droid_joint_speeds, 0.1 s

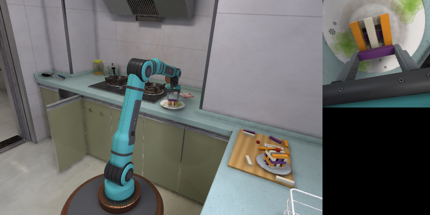R joints 2 15 92 0 73 -27, 801 -31 435, 0 0 -100, -41 91 0, 71. Base. Camera -697 -561 1030, 85 36 -39, 41 -91 6

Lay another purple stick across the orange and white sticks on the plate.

[-0.01, 0.01, 0.00, 0.01, 0.00, 0.01, 0.24, 0.000, 0.000, 0.00]
